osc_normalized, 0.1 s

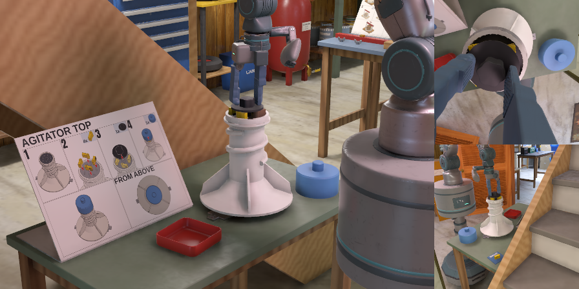R 497 91 291, 1 0 -100, -25 -97 0, 47. Base. Camera -925 1052 778, 81 -48 -34, -51 -86 0

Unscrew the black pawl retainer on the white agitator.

[-0.028, 0.015, 0.004, 0.003, -0.002, -0.348, -0.03, 0.000, 0.000, 0.000]
